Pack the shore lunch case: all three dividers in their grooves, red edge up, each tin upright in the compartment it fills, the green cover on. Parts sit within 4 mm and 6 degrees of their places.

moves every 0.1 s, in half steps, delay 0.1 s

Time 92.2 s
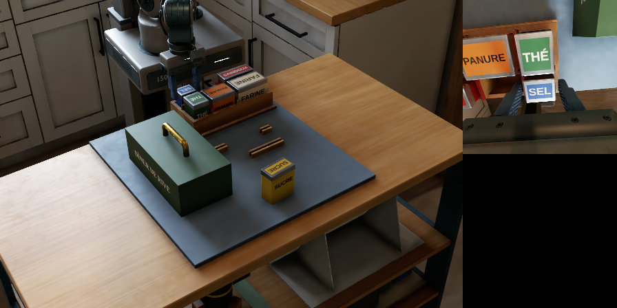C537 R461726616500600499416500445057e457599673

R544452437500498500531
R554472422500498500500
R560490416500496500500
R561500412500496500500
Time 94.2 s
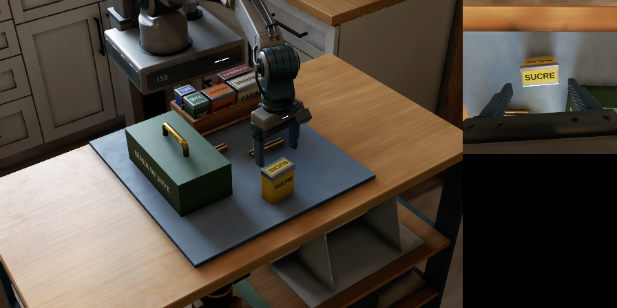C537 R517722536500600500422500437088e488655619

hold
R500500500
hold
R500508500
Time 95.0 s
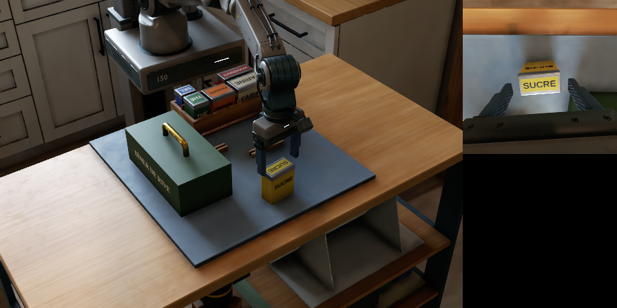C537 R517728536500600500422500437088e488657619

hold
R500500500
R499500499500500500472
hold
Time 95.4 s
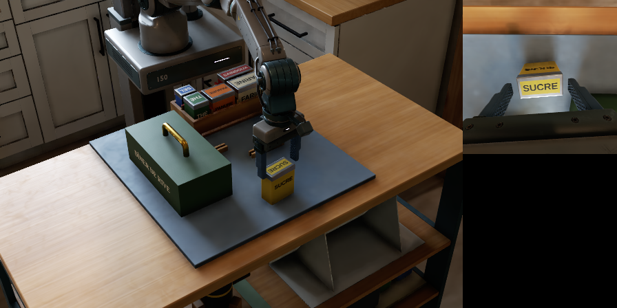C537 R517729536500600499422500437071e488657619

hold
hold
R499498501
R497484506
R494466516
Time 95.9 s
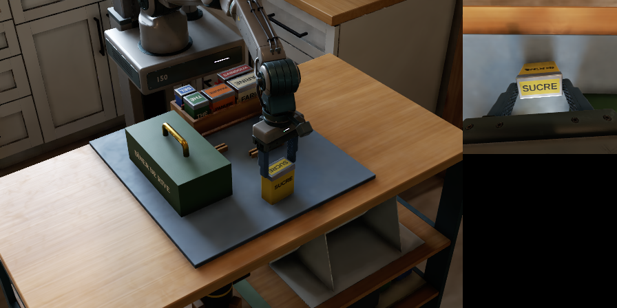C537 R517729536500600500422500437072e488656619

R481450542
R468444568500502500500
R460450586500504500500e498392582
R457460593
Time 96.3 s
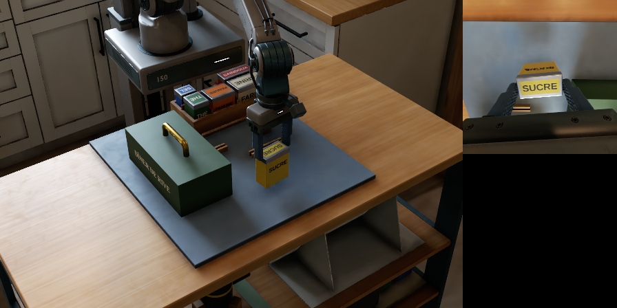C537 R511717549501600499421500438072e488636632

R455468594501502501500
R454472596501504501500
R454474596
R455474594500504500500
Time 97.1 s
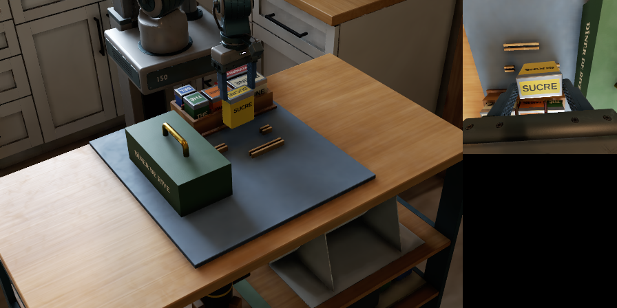C537 R493707589500600499419500442072e471605666

R454474593
R454474593500504500500
R455476594
R457480593501504501500
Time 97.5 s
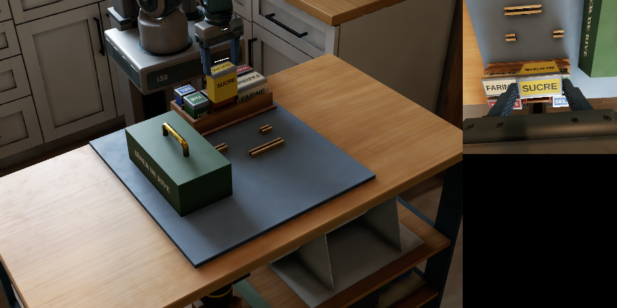C537 R483702609501600499417500444072e451597682

R460490580
R468502565
R481512542500502500500
R490516520
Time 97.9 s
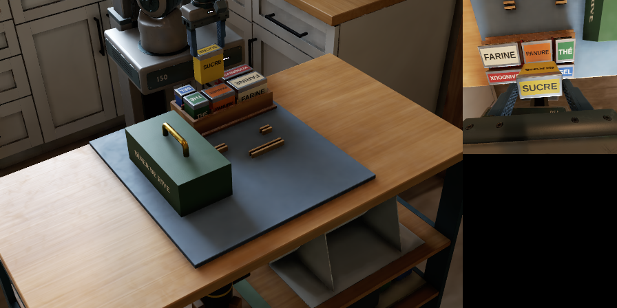C537 R475702627501600499416500446072e436596690

R497510506
hold
hold
R499508499
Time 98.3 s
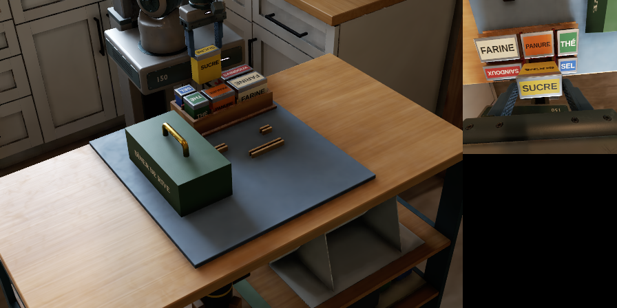C537 R475703627501600499416500446072e436596690

R499522499
R500536500
R500544500
R499544499
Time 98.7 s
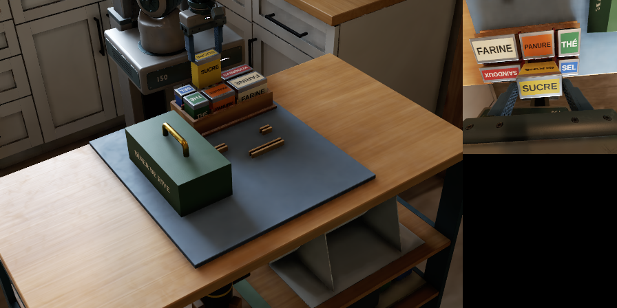C537 R474710627501600499416500446072e441596687

R500542500
R500548500
R500556500
R500548500
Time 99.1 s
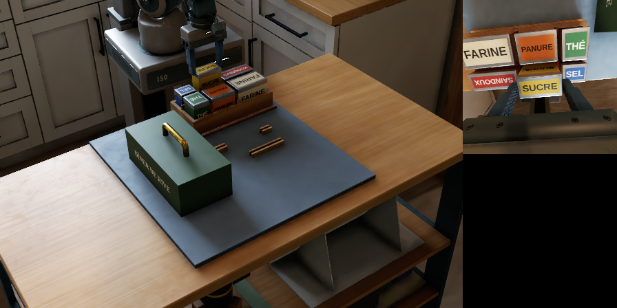C537 R474721627501600499416500446072e452597681

R499532501e539508484
R500514500e524504495
hold
R500498500
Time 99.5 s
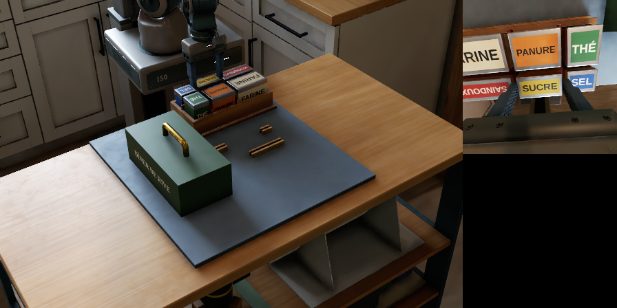C537 R475726627501600499416500446072e457598679

hold
R500500500500500500510
R500500500
hold
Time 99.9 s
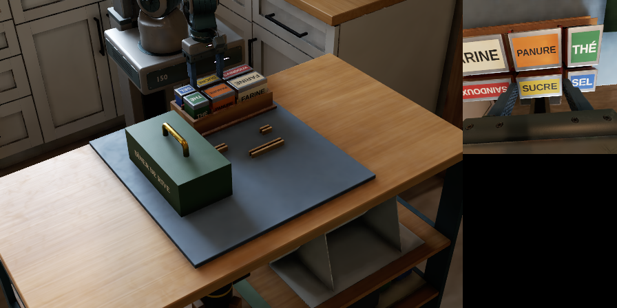C537 R474726627501600499416500446082e457598679

hold
R500498500
R497486494
R495470485
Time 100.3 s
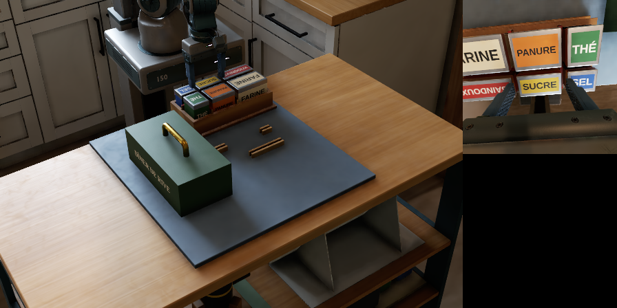C537 R474725627501600499416500446082e456598680

R491460459
R487458434501500501460
R483466414501500501460
R480474406500500500473
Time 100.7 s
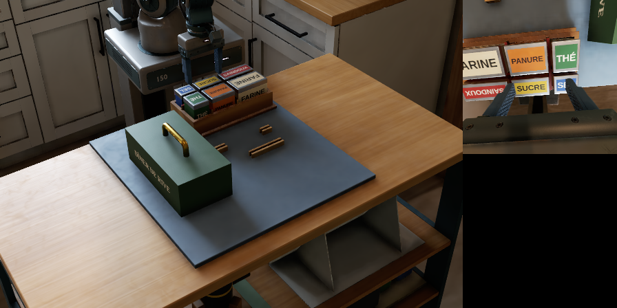C537 R472717616500600500416500446052e456598677

R478480405
R478484405
R478486405
R480486403
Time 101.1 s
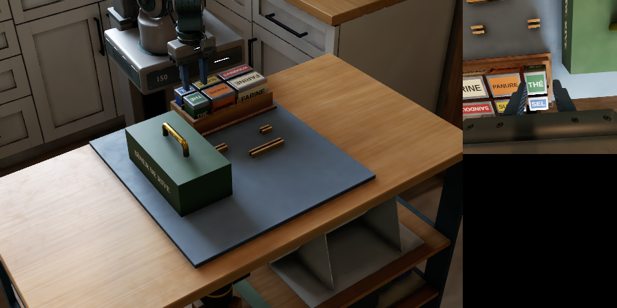C537 R466712593500600500416500446041e464603665

R478486402
R478488402
R478490405
R478490408
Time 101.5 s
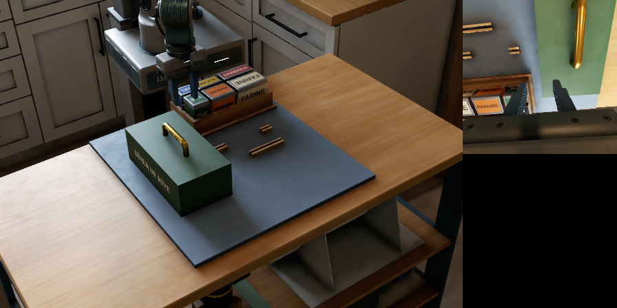C537 R462709572500600500416500445041e468611650

R480494420
R485500436
R491504457499502499500
R495508476
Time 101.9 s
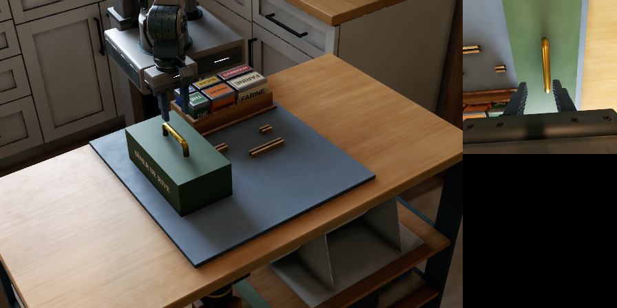C537 R458709558500600500416500446041e468618639

R498506490
hold
hold
hold
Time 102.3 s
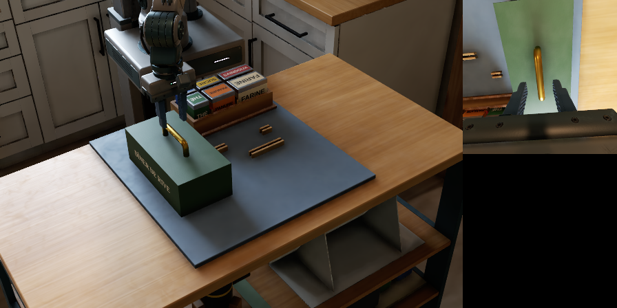C537 R458710556501600500416500446041e468619638

R500514500e511506497
R500530500e512512492
R500544500500500503500
R499546501
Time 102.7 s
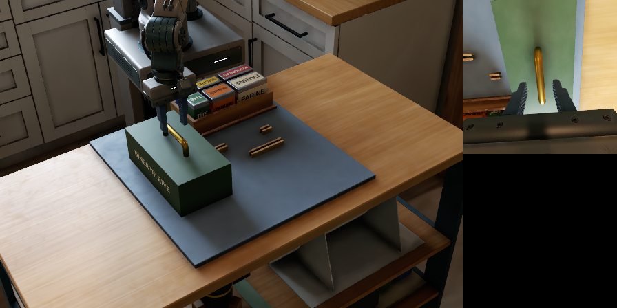C537 R458717556500600500416500446041e470621636

R500538500
R500526500
R500512500
hold
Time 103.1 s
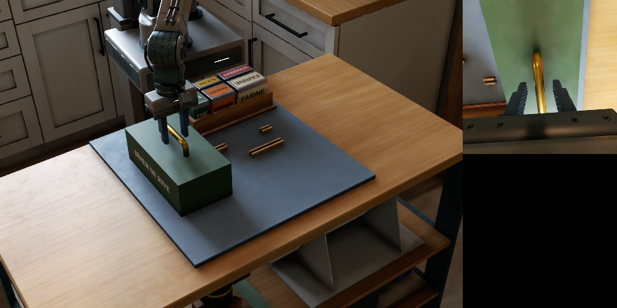C537 R458722556500600499416499446041e471623634

R500500500
R500500500500500500460
hold
hold
hold
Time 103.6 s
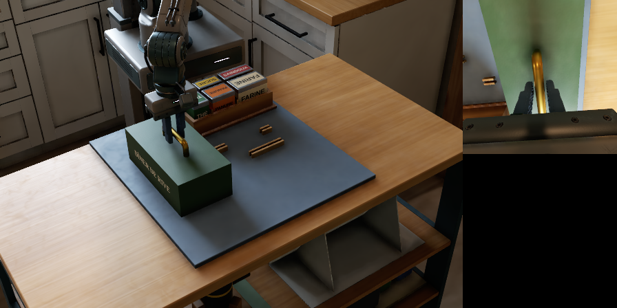C537 R458722556500600500416499446013e471623634

R500496500
R500480500
R501458501
R502426504499498499500
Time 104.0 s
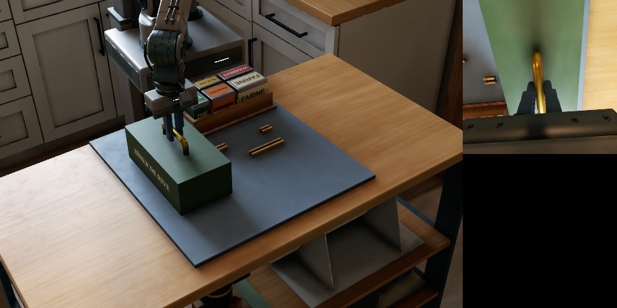C537 R458718556500600500416499446014e470622635

R503404511499492499500
R509408529500480500500
R517430547500470500500
R521456554500464500500
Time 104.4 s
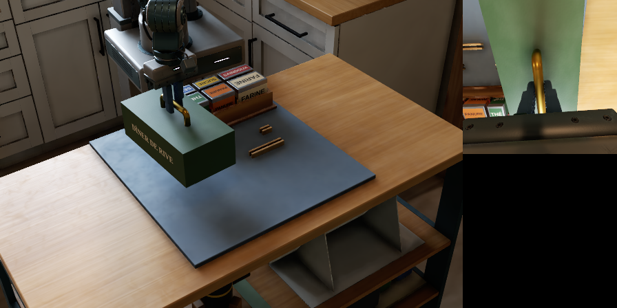C537 R460700562500600499424499435014e466613646

R521474557500462500500
R521486557500464500500
R521490557500464500500
R521492557501464499500
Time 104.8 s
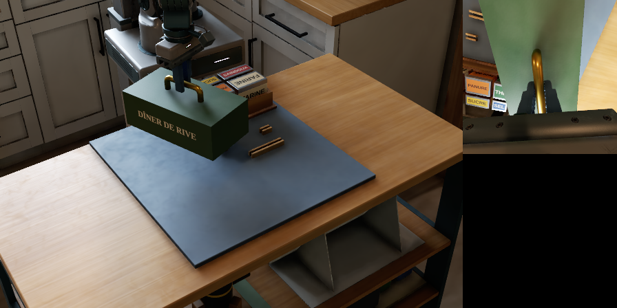C537 R465696575500600499446499416014e463606657

R520494556501464499500
R520494556500462500500
R521492557500462500500
R521492557500464500500
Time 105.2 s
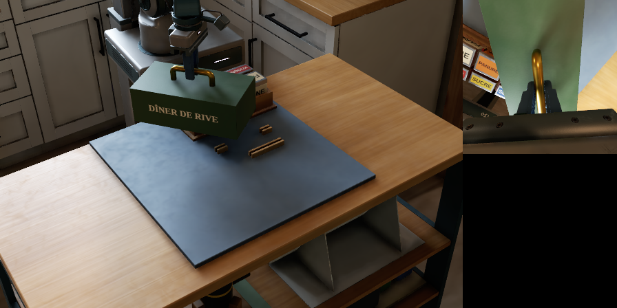C537 R470696587500600499472499404014e458601667

R520492556500464500500
R521492557501464499500
R521494557501464499500
R521494554500464500500
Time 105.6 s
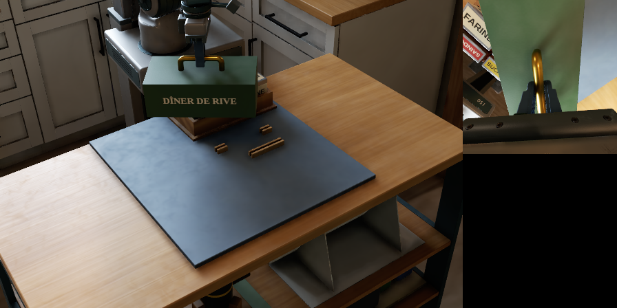C537 R475695601501600499503499400014e452598676

R521492554500462500500
R521492557500462500500
R520494558500464500500
R520494556500464500500
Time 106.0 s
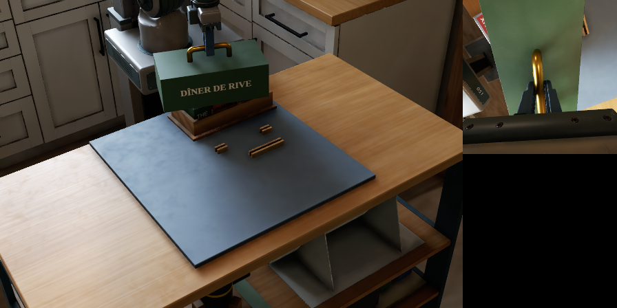C537 R479694612501600499528499404014e446596684

R520496553501464501500
R518498549501470501500
R515502540500474500500
R510506528501482499500
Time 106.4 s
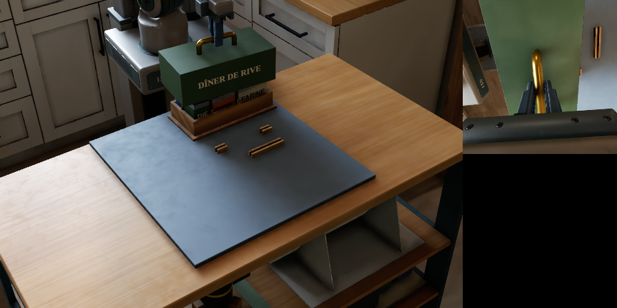C537 R483694622500600499550499414014e441596689

R506510517501490499500
R503506506500496500500
hold
hold
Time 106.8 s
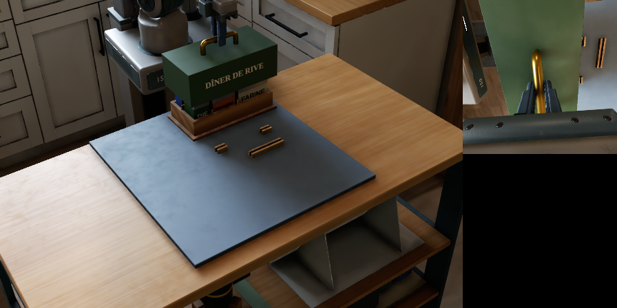C537 R484696624500600500555499416014e441596689

R500508500
R500522500
R500538500
R500550500
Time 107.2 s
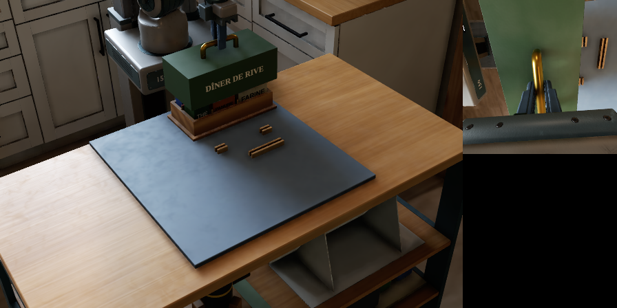C537 R484701624500600500554499416014e444596687

R500550500
R499546501
R499548501
R499552499
